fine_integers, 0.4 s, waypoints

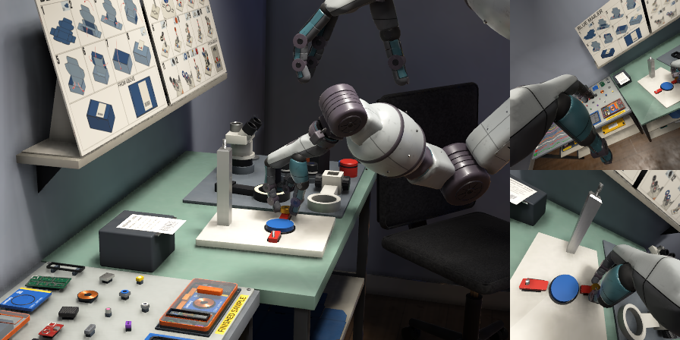R 742 12 48, 0 1 -100, 93 -38 0, 6, tips 19 40 154, 26 79 155, 9 55 92. L 567 445 426, 0 0 -100, -100 0 0, 119, tips 22 14 152, 30 -130 154, 6 -130 154. Base. Camera 436 1715 662, 21 -93 -30, -98 -22 1
74192,1200,4815,-25981,-17472,-137,608,1893,4050,15415,2571,7903,15501,894,5493,9237,56693,44463,42619,22199,-22227,44,11900,2155,1360,15192,2990,-12962,15359,581,-13014,15448,0,0,0

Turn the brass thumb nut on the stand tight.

74110,1111,4729,-25979,-17464,-131,1330,2074,3627,15365,2469,8547,15489,895,5495,9251,56674,44445,42655,22214,-22209,3,11900,2155,1359,15193,2990,-12960,15360,581,-13012,15448,70,4,2
